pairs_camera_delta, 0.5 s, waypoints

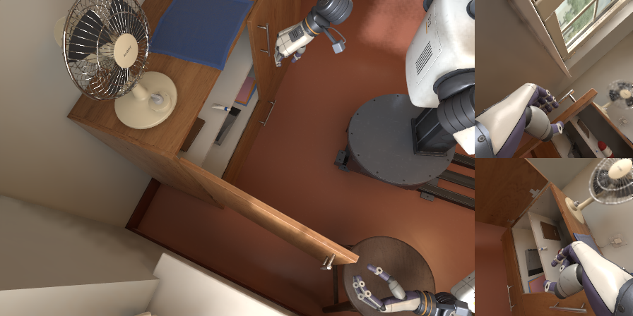R 159 -312 957, 0 20 98, -95 31 -7, 20, tips 15 22 125, 15 71 126, 6 43 75, -10 40 66, -21 39 60. L 344 313 796, -62 -69 36, 78 -58 23, 30, tips 15 -24 124, 21 -69 126, 1 -71 127, -13 -69 121, -28 -71 109. Base. Camera 1038, -15 -35 -92

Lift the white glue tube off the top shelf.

R: position x=-47 y=+39 z=+49 rotation rx=+4.6 ry=-10.1 rz=-14.7 grip=-1 thumb thumb_x=+0 thumb_y=+0 thumb_z=+0 index index_x=+0 index_y=+0 index_z=+0 middle middle_x=+0 middle_y=+0 middle_z=+1 ring ring_x=+0 ring_y=+0 ring_z=+1 little little_x=+0 little_y=+0 little_z=+0 | L: position x=+33 y=-125 z=+25 rotation rx=-19.6 ry=-24.7 rz=+11.4 grip=-1 thumb thumb_x=+0 thumb_y=-1 thumb_z=+1 index index_x=+0 index_y=-1 index_z=+0 middle middle_x=+0 middle_y=+1 middle_z=+0 ring ring_x=+1 ring_y=+0 ring_z=+0 little little_x=+0 little_y=+0 little_z=+0 | base forward=+0 left=+0 turn_left=+0.0
